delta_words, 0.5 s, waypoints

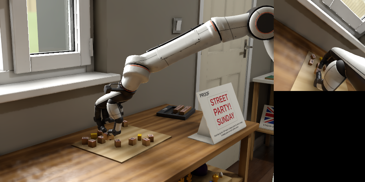R -102 414 1136, 0 100 0, -67 0 74, 4, tips 25 49 155, 26 83 157, 9 64 89, -14 61 80, -31 59 72. Base. Camera 1218, 0 21 98, 100 -1 0

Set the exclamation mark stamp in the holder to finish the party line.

R right 73 down 5 away 71 tipaway 1 cw 4 close 4t501512495i502489494m500500500r499500501l501500501 B500500500
